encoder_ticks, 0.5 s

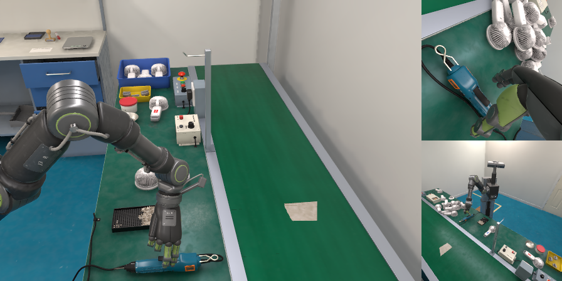R joints 165 33 -40 112 140 58 -54, 251 -426 85, 11 31 -94, -83 -49 -26, 83, tips 16 -1 113, 25 100 109, 7 102 114, -12 47 66, -26 44 61. Torso joints 724. Camera -324 -798 856, 77 33 -55, 40 -92 0
3924,2422,1592,3327,3639,2703,1434,83,16,-1,113,25,100,109,7,102,114,-12,47,66,-26,44,61,724

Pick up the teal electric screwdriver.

3859,2476,1606,3303,3622,2656,1473,60,16,12,113,25,90,113,7,87,114,-12,46,64,-26,44,58,724
